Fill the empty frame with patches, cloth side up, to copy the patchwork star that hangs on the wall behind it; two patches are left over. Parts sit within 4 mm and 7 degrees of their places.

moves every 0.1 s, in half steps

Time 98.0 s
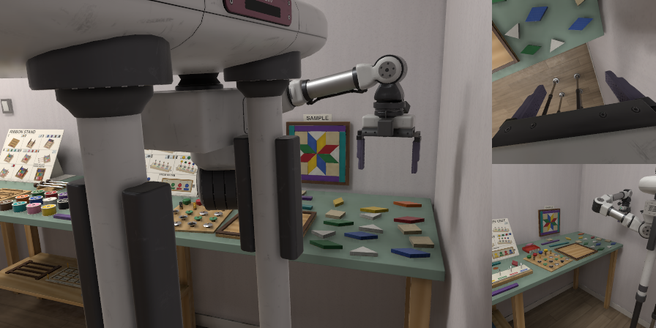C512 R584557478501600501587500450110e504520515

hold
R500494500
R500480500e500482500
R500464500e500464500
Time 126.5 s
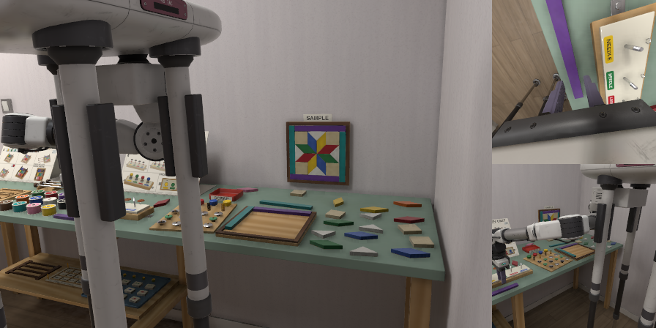C512 R345606590501600500539500592036e355527503

hold
hold
R498498496
R498496494
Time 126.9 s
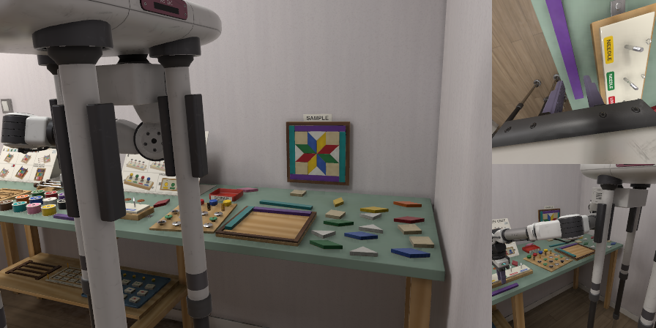C512 R345606589500600500539500592036e355527502

hold
hold
R500500500
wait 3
R502518500
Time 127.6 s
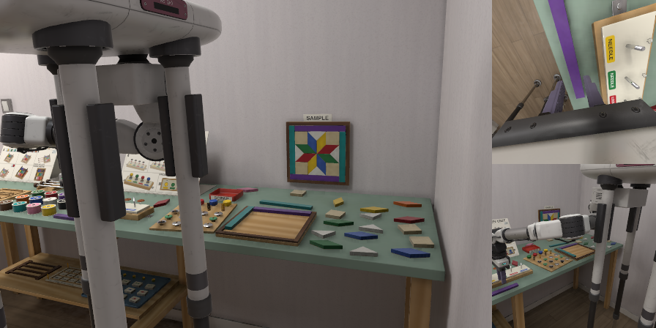C512 R345605589500600500539500592036e355527502

R502538500
R502548498
R502546498
R502538498
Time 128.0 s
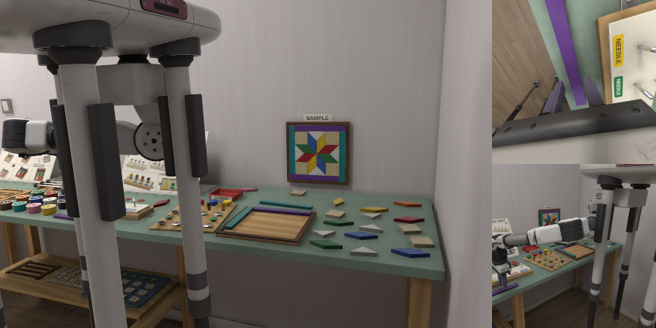C512 R345614589500600500539500592036e354531503

R502530500
R500516500
hold
hold
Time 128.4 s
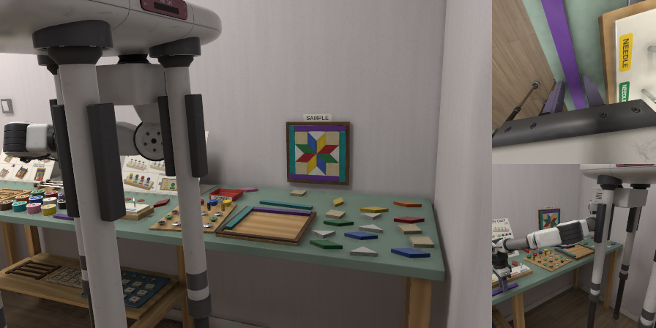C512 R345618589500600500539500592036e354533503

R500500500500500500486
hold
hold
hold
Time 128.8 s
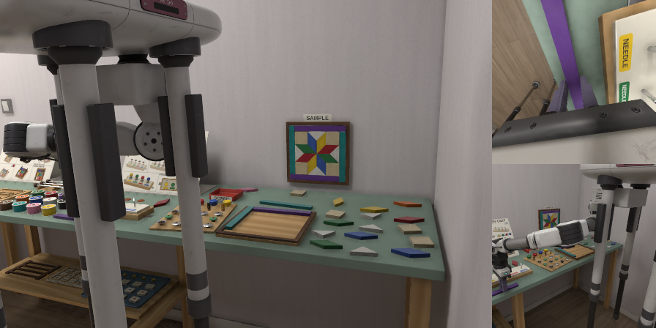C512 R345618589500600500539500592024e354533503

R500500500500500500495
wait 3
R500486500
R500466500
R504436500
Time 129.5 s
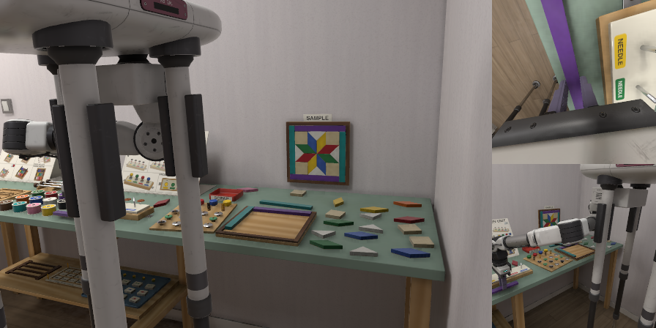C512 R345613589500600500539500592024e354531503

R516420498
R552430493500498500500
R590456486
R612480486
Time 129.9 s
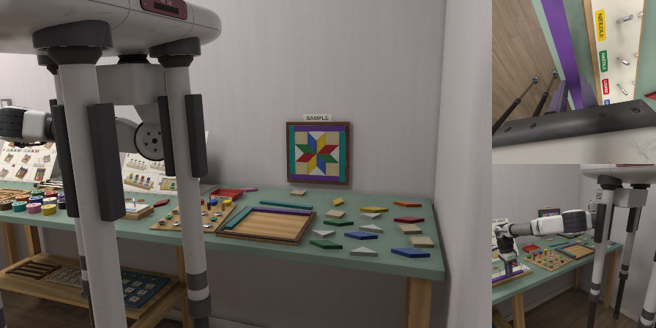C512 R358601587499600500539500592024e355523500

R614490486e500490492
R616498484e500496500
R616500484
R616500484
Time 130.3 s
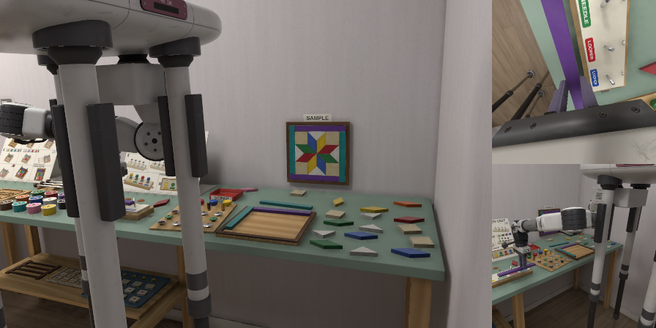C512 R382601584500600500539500592024e355520500

R616498486
R614500484
R614500484
R616500484
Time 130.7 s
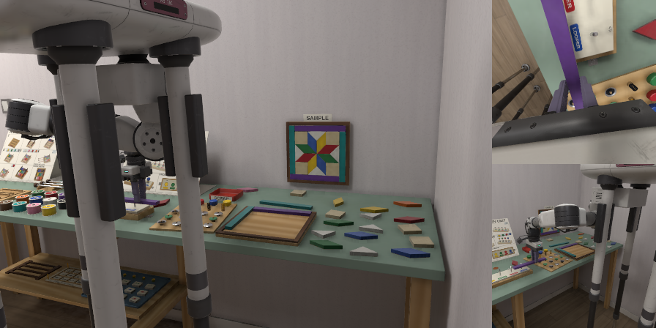C512 R405601581500600500539500592024e356519508

R616498484
R616498484500498500500
R614500484
R614500482e526510586
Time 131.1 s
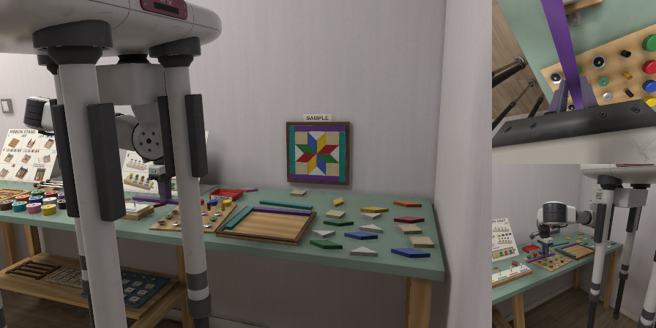C512 R429601578499600500538500593024e360518523

R614500478
R614500476
R611500472
R611500468
